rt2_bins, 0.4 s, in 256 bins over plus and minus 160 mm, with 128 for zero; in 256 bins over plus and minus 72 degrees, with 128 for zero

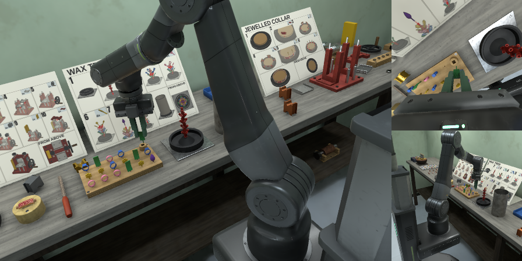R 507 170 92, -3 1 -100, -45 -89 0, 15. Base. Camera -280 338 584, 76 -35 -54, -47 -88 -10

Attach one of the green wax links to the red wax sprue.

0 116 100 136 117 107 84 255 128 128 128
